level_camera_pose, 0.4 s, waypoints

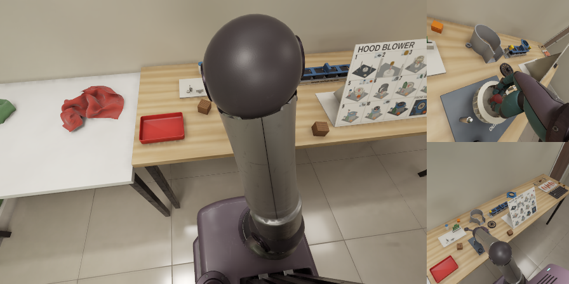R 151 563 522, 0 100 -1, 75 1 66, 17, tips 15 31 124, 23 61 124, 6 66 125, -10 43 56, -22 42 51. Base. Camera 646, 0 85 52, 100 0 0
R538641380500600499575501566017t500500500i500500500m500500500r500500500l500500500 B500500500

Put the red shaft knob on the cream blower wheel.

R539641381500600500596500471002t502517495i500496499m500489496r500500499 B499501500
